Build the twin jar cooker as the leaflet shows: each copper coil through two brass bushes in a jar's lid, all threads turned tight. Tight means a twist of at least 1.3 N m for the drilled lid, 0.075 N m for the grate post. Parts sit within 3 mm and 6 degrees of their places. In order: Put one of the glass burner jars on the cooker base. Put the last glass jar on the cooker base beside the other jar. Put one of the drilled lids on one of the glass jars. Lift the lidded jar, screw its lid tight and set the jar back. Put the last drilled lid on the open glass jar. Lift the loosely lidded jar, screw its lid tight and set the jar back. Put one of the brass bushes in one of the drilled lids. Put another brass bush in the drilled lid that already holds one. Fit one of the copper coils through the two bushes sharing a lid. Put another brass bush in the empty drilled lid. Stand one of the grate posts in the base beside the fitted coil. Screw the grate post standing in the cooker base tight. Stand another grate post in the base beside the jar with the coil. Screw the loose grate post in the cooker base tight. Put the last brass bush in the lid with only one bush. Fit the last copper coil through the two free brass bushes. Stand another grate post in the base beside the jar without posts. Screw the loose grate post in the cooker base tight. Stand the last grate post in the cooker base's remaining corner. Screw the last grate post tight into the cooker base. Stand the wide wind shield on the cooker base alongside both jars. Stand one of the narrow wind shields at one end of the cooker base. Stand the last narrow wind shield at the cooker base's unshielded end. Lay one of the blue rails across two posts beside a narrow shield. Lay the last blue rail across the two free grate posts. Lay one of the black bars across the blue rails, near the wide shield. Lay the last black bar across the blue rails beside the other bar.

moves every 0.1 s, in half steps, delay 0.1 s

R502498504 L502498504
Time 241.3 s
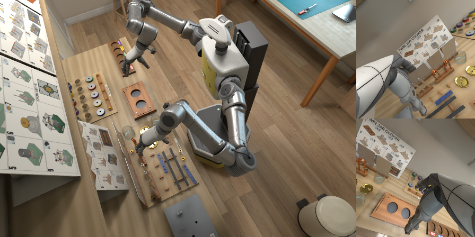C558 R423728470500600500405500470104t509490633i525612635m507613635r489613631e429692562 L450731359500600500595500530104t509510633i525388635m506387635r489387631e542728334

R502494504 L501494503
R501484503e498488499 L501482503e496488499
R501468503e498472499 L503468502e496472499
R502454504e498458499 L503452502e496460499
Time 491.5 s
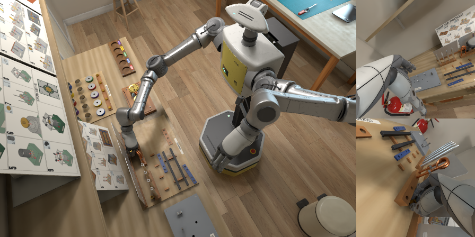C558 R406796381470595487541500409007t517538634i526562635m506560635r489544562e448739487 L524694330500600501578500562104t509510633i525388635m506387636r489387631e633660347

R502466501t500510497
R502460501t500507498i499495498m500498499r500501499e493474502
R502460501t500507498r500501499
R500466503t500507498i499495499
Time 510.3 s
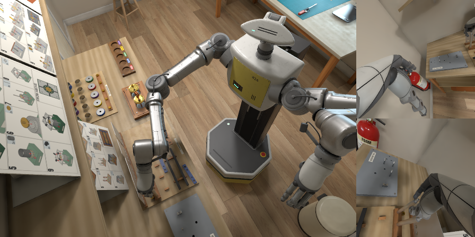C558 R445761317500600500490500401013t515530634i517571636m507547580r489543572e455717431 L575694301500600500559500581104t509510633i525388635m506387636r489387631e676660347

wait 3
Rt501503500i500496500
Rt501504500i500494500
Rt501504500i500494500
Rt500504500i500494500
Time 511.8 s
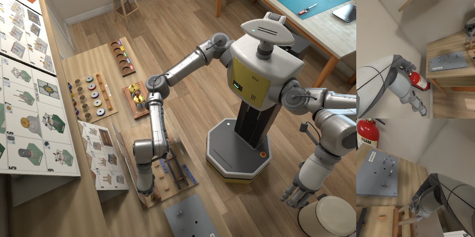C558 R445761317500600500490500401001t516536634i517560635m507547577r489543569e455718431 L575694301500600500559500581104t509510633i525388635m506387636r489387631e676660347

Rt501514496i502487495m500500497r500500497
Rt501514496m500500497r500500497
Rt501514496m500500497r500501497
R501490504t501514495m500500497r500501497
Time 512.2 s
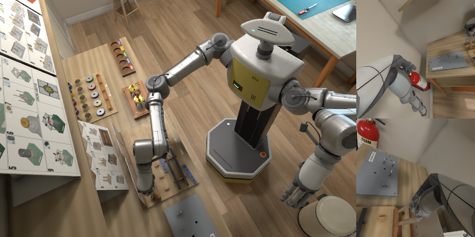C558 R445761317500600500490500401001t516536634i517560635m507547573r489544565e455718431 L575694301500600500559500581104t509510633i525388635m506387636r489387631e676660347

R501472504t501514495m500500497r500501497
R501456504t501514496m500500497
R502450503t501514496m500501498r500501498
R507452522500498500500t501514496m500501498
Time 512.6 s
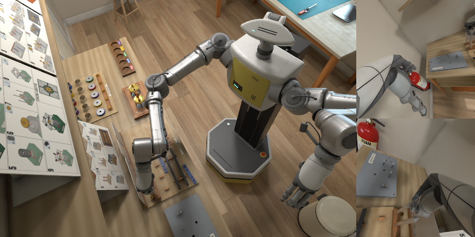C558 R445757318500600500490500401001t516536634i517560635m507547569r489545562e455715431 L575694301500600500559500581104t509510633i525388635m506387636r489387631e676660347

R516456552500494500500t501514496r500502499
R520460583500492500500t501514495e457486575
R524460600500490500500t501514495e454484586
R527460607502490499500t501514495
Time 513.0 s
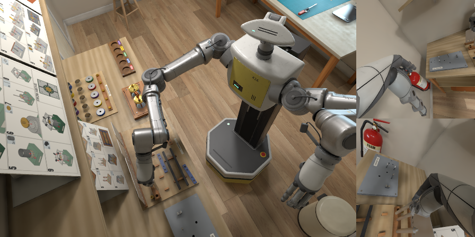C558 R448747329499600499494499400002t516536634i517560635m507549568r489547560e446711445 L575694301500600500559500581104t509510633i525388635m506387636r489387631e676660347

R528462606502490496500t501514496
R527466607502488496500
R525468609502486499500
R522474611502486499500
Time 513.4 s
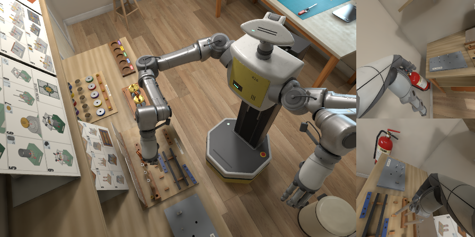C558 R453741347499600499500499400002t516536634i517560635m507548568r489547560e441709459 L575694301500600500559500581104t509510633i525388635m506387636r489387631e676660347

R518476613503488498500
R515482615503486498500
R512486615503486498500e495480604
R509492614503484498500e501484605
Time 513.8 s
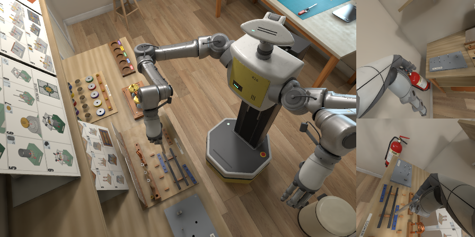C558 R457736369499600499509499400002t516536634i517560635m507548568r489547560e438707479 L575694301500600500559500581104t509510633i525388635m506387636r489387631e676660347

R508494615503484498500e508484608
R504498618503484498500
R499500616502484499500
R489498613501482497500
